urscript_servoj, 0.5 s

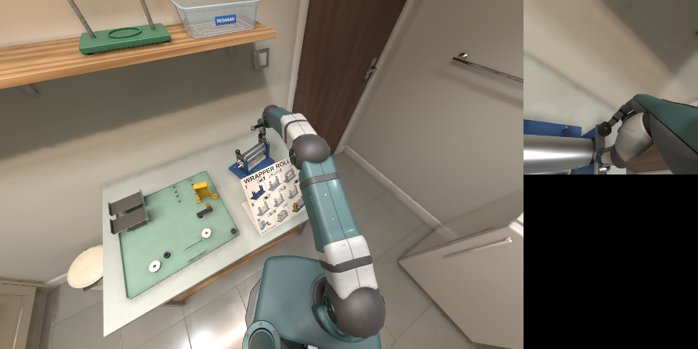R joints -26 60 53 29 0, 746 346 162, 0 0 -100, 90 43 0, 29, tips 15 17 124, 15 77 125, 6 44 74. Torso joints 660. Base. Camera 13 190 803, 59 13 -80, 21 -98 0
servoj([-0.4469, 1.0553, 0.9289, 0.5104, -0.0012])
rq_move(178)
set_thumb([0.015, 0.017, 0.124])
set_index([0.015, 0.077, 0.125])
set_middle([0.006, 0.044, 0.074])
set_torso([0.660])
set_base([0.000, 0.000, 0.0000])

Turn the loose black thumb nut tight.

servoj([-0.4428, 0.9298, 1.1697, 0.3968, 0.0053])
rq_move(179)
set_base([0.000, 0.000, 0.0003])
